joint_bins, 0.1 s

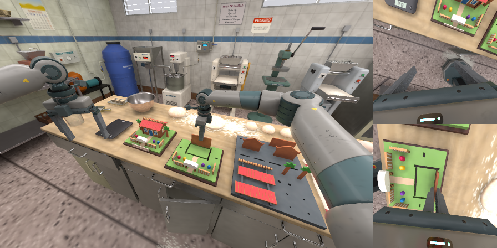R joints 96 26 -102 82 -84 82 -8, 694 -147 97, 0 0 -100, 89 -46 0, 6. L joints 105 57 -89 102 -79 102 -133, 575 366 252, 0 0 -100, 0 -100 0, 128. Torso joints 752. Base. Camera 145 -6 594, 81 -7 -58, -9 -100 0

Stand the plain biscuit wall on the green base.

127 128 128 128 128 128 128 0 128 128 128 128 128 128 128 255 128 128 128 128
